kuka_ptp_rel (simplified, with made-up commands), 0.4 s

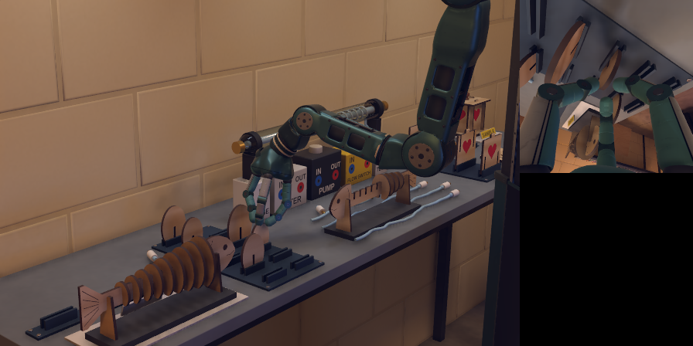R joints 42 4 101 9 -61 -163, 423 -221 85, 27 20 -94, -60 80 0, 21, tips 0 -19 153, 16 9 152, -17 10 153. Torso joints 833. Base. Camera 781 1484 711, -20 -94 -29, -98 20 0

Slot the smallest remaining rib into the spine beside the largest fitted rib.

PTP_REL {A1 0.08, A2 -0.24, A3 -2.13, A4 0.27, A5 2.34, A6 -0.50}
GRIP(0.0)
SET_thumb({thumb_x 0.0, thumb_y 5.5, thumb_z 0.0})
SET_index({index_x -5.6, index_y -3.5, index_z -0.1})
SET_middle({middle_x 5.7, middle_y -3.1, middle_z 0.2})
